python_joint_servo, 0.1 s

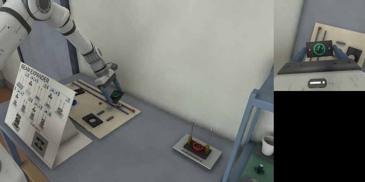R joints -18 51 88 -38 41 119, 687 108 90, 23 -35 -91, -94 -34 -10, 94. Torso joints 558. Base. Camera 93 -557 629, 65 57 -51, 66 -75 0
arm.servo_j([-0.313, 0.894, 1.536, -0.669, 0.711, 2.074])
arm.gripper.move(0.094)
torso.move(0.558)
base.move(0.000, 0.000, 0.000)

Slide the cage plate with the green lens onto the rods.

arm.servo_j([-0.224, 0.830, 1.630, -0.725, 0.610, 1.916])
arm.gripper.move(0.084)
